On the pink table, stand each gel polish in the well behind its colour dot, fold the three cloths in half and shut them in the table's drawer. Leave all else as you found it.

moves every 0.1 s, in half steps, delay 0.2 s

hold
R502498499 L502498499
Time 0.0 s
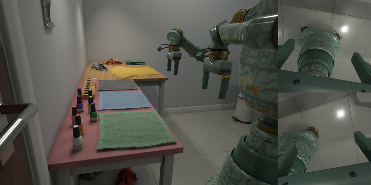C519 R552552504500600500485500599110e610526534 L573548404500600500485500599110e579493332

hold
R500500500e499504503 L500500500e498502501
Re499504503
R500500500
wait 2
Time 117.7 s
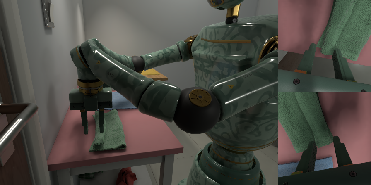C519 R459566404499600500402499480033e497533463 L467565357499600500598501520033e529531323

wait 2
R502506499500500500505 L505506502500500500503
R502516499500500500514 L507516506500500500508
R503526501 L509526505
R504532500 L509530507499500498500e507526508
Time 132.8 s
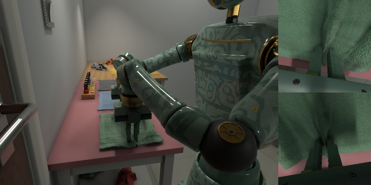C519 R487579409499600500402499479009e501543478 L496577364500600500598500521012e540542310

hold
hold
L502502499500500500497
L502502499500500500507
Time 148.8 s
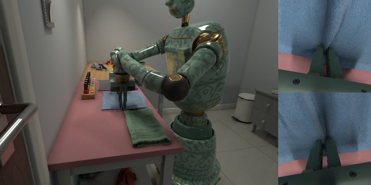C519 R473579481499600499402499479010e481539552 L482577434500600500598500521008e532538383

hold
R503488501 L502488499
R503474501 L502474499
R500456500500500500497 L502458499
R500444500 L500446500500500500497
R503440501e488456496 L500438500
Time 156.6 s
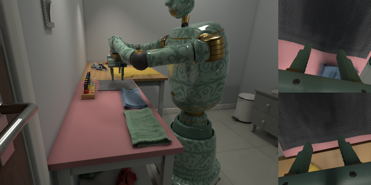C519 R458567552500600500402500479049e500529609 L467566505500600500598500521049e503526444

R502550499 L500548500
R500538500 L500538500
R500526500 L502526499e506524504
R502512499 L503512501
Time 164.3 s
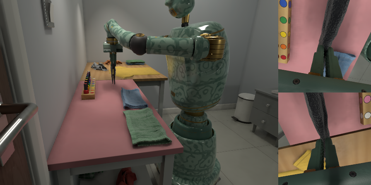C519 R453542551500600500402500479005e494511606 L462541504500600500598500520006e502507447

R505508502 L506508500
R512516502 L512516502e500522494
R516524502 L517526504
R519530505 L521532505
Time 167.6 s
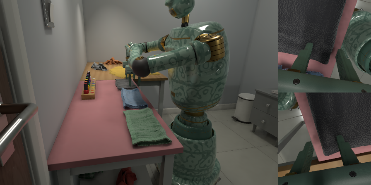C519 R486574558499600500402499479046e517520624 L495573511500600500598500521046e504529440

R481420495 L479420495e487436501
R483446496 L483446496e494456500
R495482498 L495480498500500500503e498486501
hold
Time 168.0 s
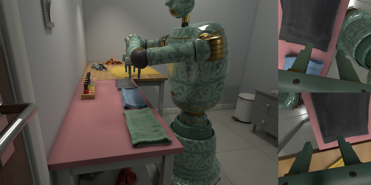C519 R483559557499600500402499479049e514516623 L493558511500600500598500521046e502518440

hold
hold
hold
B497500500
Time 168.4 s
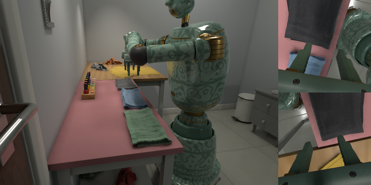C519 R483558557499600500402499479049e513516623 L492557510500600500598500521049e502518440

B489499500
B478499500
R505496502500500500500 B466498500
B456498500
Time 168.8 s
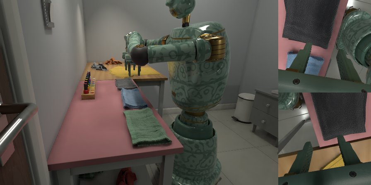C519 R487559559500600500402500479049e518516624 L496557512500600500598500521049e506518442

B447497500
B441497500
B436497500
B434497500
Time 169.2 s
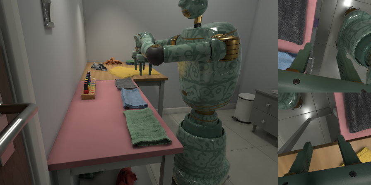C519 R505558563500600500402500479049e532516628 L514557517500600500598500521049e521518446

B435496500
B437496500
B442497500
B449498500
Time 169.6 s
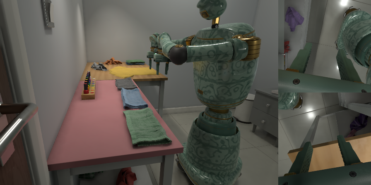C519 R536558572500600500402500479049e566516637 L545557525500600500598500520049e554518455

B457498500
B468498500
B479499500
B491500500
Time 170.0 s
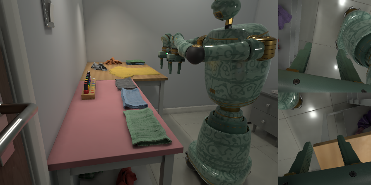C519 R555558577499600500402499479049e584516642 L564557530500600500598500521049e573518460

hold
hold
hold
hold
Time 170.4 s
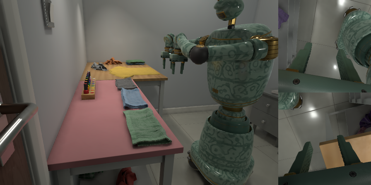C519 R556558577500600500402500479049e587516642 L566557530500600500598500521049e575518460

hold
hold
L491508482498500507500
L479518463498500516497
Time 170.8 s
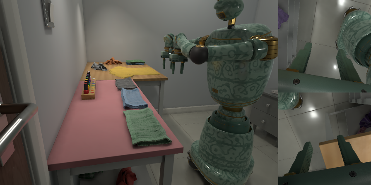C519 R556558577500600500402500479049e587516643 L566557530500600500598500521049e575518460

L469530443494500524500
L462538431492500529500
L458538426493500531500e515544440
L457538425493500531497e521552440
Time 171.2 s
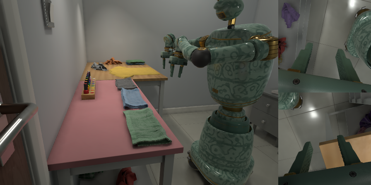C519 R556558577500600500402500479049e587516642 L559563519484599497596517520046e576522451

L458538426493500531500e527552442
L458538426493500531500e531554443
L458538426493500531500
L458538426493500531497
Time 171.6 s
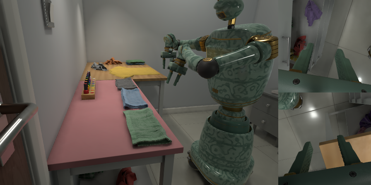C519 R556558577500600500402500479049e587516643 L549571503461592492590539519043e582534437

L458536426491500532500
L458534426491500532500
L458534426494500533500
L458534426494500533497
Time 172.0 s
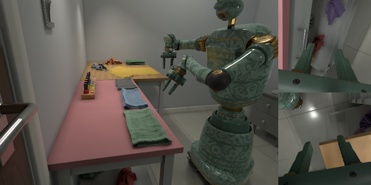C519 R556558577500600500402500479049e587516643 L540579488442580488579559517040e591544425

L458534426494500533500
L461534429493502531500
L469526443494502524500
L478516461496500517500
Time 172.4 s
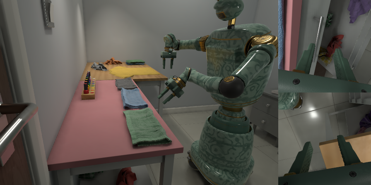C519 R556558577500600500402500479049e587516643 L531587472425564484563577513037e600547414

L490508480497500510500
L498502494
hold
hold
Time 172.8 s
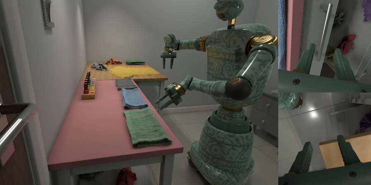C519 R556558577500600500402500479049e587516642 L528589467420557483556582511037e602547411

hold
L491502504500498500497
L480508504
L472514505500498500497e483496516
L465518503
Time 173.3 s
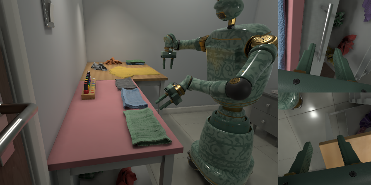C519 R556558577500600500402500479049e587516642 L526590467420557482556582512034e601547413

L463522500
L466522496
L473518496
L481512495
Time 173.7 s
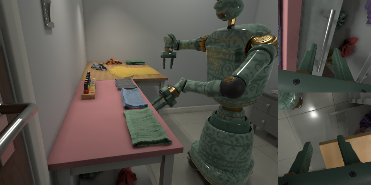C519 R556558577500600500402500479049e586516642 L519594467420558482556582512031e598547416

L492504497
hold
hold
L500500500500500500492
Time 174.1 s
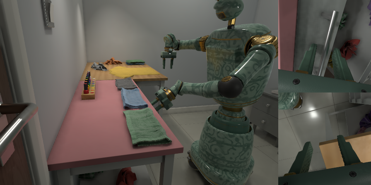C519 R556558577500600500402500479049e586516642 L515597466420557482556582512031e597547418

L500500500
L502498499500500500492
L503498501
L500500500501500502494
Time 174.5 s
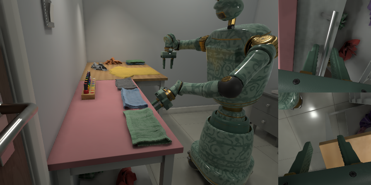C519 R556558577500600500402500479049e586516642 L515597466420558482556582512014e597547418

L500500500
L500500500500500500497
hold
L500500500500500500496
hold
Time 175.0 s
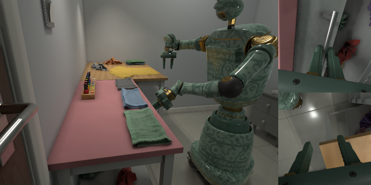C519 R556558577500600500402500479049e586516642 L515597466420557482556582513010e597547418

hold
L504500500
L510500503
L517500504
L524500506
L524500506
hold
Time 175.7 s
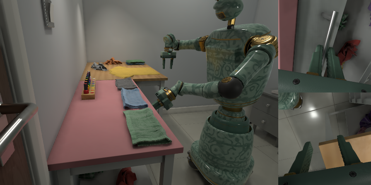C519 R556558577500600500402500479049e586516643 L516597467419556482555583513010e598548417

hold
L519500505
L524500506
L528500506
L529500508
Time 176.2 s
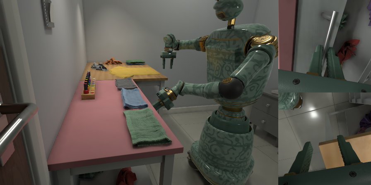C519 R556558577500600500402500479049e586516642 L517597467419556482555583513010e598548417

L533498508e506500493
L535498508
L538498509
L540498510
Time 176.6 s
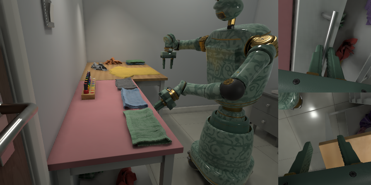C519 R556558577500600500402500479049e587516643 L521597468420556482555583513010e600549416

L532498509
L519498505
hold
hold
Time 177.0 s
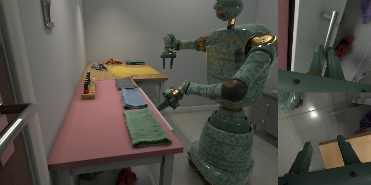C519 R556558577500600500402500479049e586516642 L526597469420557482555582513010e601550416

L524498506
L538498509
L550498512
L555498513
L559498513e517514495
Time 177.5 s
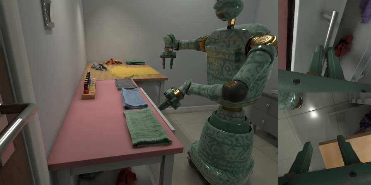C519 R556558577500600500402500479049e587516642 L529597470420557482555582513010e603552415

L562498514
L562498516
L562498516
L562498516
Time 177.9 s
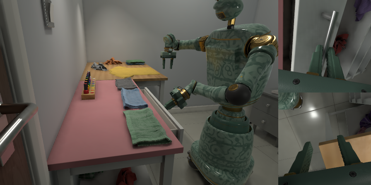C519 R556558577500600500402500479049e586516642 L539597472420556482555583513010e607555414

L562498516e523518499
L562498514e522518500
L560498515e524520501
L555498515
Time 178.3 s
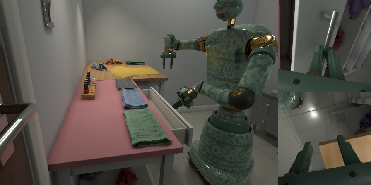C519 R556558577500600500402500479049e587516643 L550597474420556481555583513010e612560415

L553496513
L546496512
L536496509
L526496507
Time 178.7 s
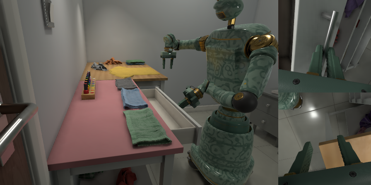C519 R556558577500600500402500479049e587516642 L559597476420557481555582513010e616564415

hold
hold
hold
L532496509
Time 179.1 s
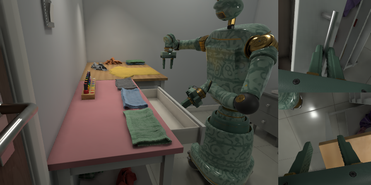C519 R556558577500600500402500479049e587516642 L561597477420557481555582512010e617564416

L548496511
L541496512
hold
L512496504
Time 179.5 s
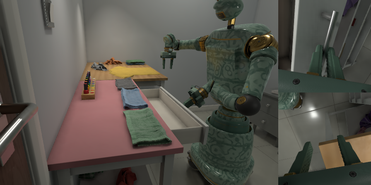C519 R556558577500600500402500479049e587516642 L566597478420557481555582512010e620567416

L512496504
Le496498500
Le487490499
Le480486497
L515496505e480488499
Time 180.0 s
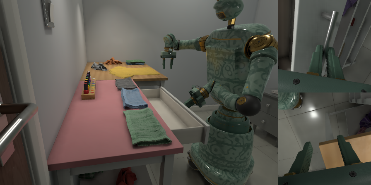C519 R556558577500600500402500479049e587516642 L566597478420557481555582513010e619566416

L529496508e497502503
L541496512e515514505
L536496509
hold
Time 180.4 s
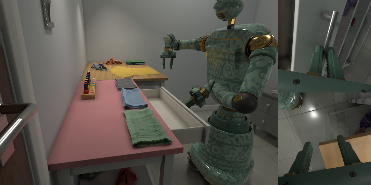C519 R556558577500600500402500479049e586516642 L568597478420557481555582513010e617565417

hold
hold
L507498502501502497521
L502500499
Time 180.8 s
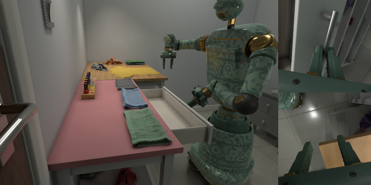C519 R556558577500600500402500479049e587516642 L570597479420557481555582512010e618565417

L497500499500500500500
hold
hold
hold
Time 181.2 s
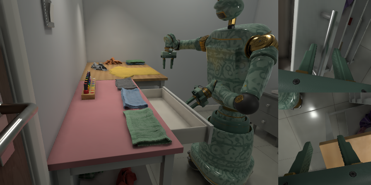C519 R556558577500600500402500479049e587516642 L570597479420557482556582512031e617565416

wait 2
R495498498 L502498499502500493500
R489498494 L504498500503500486500
R483500490 L507494502505500481500
R478500487 L512490502507500474500
